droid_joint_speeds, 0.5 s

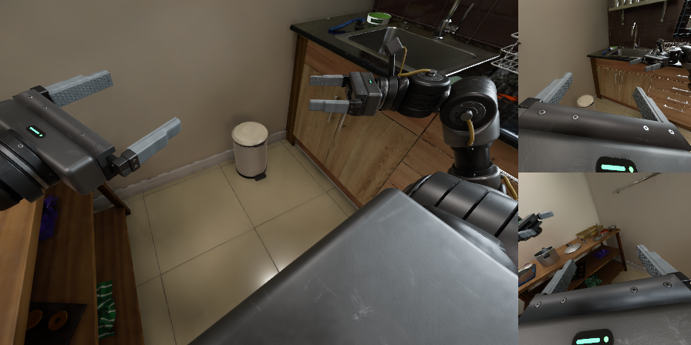R joints -14 53 61 134 -59 25 -89, 394 -394 276, 71 70 -7, 70 -71 -8, 110. L joints 94 28 -66 143 -41 -42 -72, 411 -54 361, 44 -90 -7, -87 -40 -29, 110. Torso joints 607. Base. Head -35 50. Camera 112 -45 519, 52 -37 -77, -58 -82 0

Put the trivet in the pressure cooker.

[-0.01, -0.01, 0.02, 0.01, -0.01, 0.01, 0.01, 0.00, 0.02, -0.01, -0.01, 0.02, -0.01, -0.01, 0.03, 0.00, 0.000, 0.264, 0.000, 0.000, 0.00, 0.00]
